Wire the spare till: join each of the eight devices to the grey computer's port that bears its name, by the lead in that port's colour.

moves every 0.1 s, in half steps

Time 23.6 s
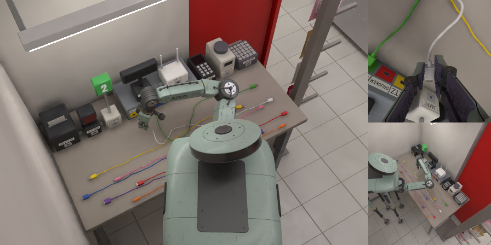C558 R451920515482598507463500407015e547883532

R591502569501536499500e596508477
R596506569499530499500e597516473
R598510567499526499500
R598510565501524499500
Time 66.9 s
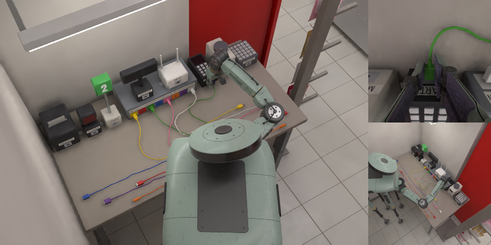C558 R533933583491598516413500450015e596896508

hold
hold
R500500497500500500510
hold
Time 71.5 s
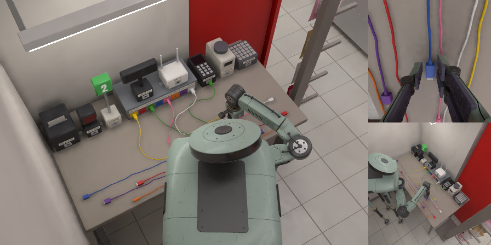C558 R558936524508600504453500588023e616883457

R499518499
R500506500
hold
R500500500500500500476
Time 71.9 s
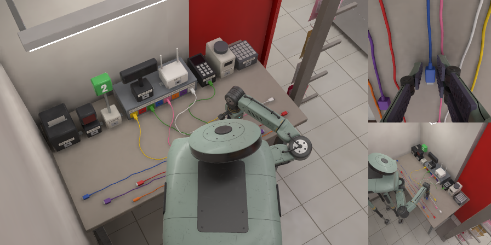C558 R558938524508600504453500588023e616884457

R500500500
hold
hold
hold
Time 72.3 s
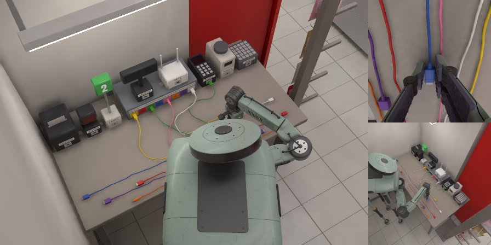C558 R558938524508600504453500588016e616884457

hold
hold
hold
hold
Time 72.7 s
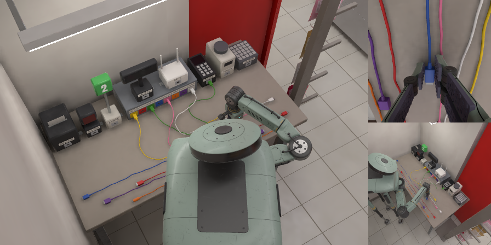C558 R558938524508600504453500588015e616884457

hold
R512484508
R526466517
R537446525500496500500
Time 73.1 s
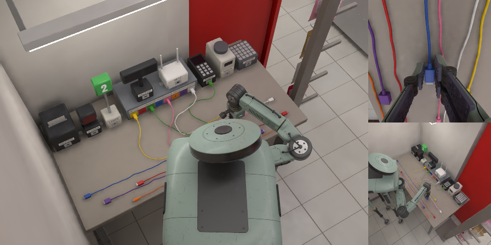C558 R560935525508600504453500588015e616883457

R533438532500490500500
R500450533500478500500
R463470531500468500500e487484548
R441484527500462497500
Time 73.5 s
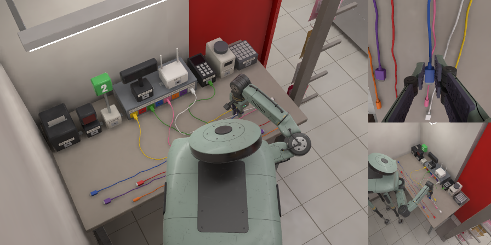C558 R561925532507600505441500581015e615881462

R437490526501462499500
R434490526500460500500
R437490526500462503500
R434488526501460501500
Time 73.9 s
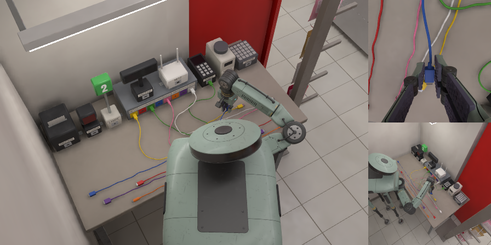C558 R547923537506600506421501561015e611879475

R435488524501462501500e474494560
R434490523500462500500e471490560
R433492521500462500500e468494560
R429494517500462500500e465496560
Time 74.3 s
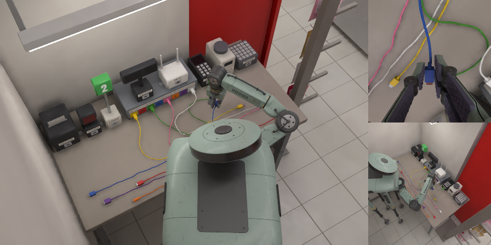C558 R534921542504600508407501537015e605878488

R423496514501460501500e461498561
R415498508501460501500e457498562
R411502501500462500500e454500562
R403506495500462500500e445498564
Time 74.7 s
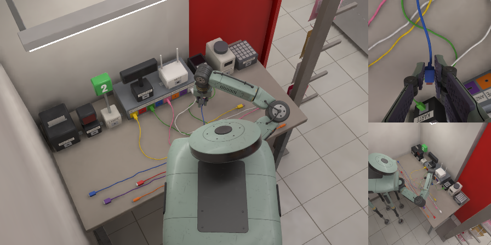C558 R516920543501600509400501510015e596877501

R397510489500462500500e439496564
R390514482500462503500e431496564
R389516477500464503500
R389520477500466503500
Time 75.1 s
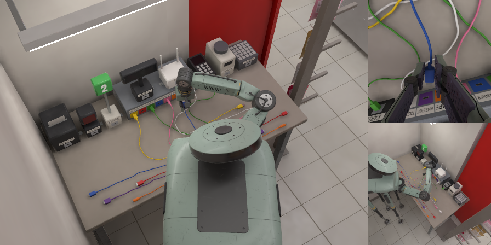C558 R494923540499600508401500483015e581877514

R396520482500468500500
R410526497500468500500e426508547
R425530513501468501500e438516539
R449532528500474503500e459522527
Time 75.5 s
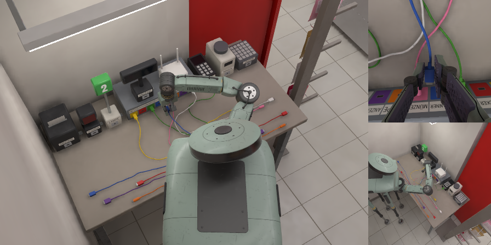C558 R475928539497600508408501461015e566878524

R468528533500480503500
R485516522501488501500
hold
R500500500
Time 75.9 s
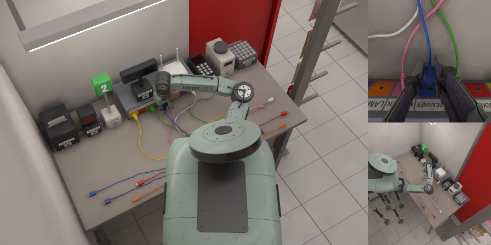C558 R471932543496600508413500452015e562882527

hold
R499500501
R495500510
R491500517
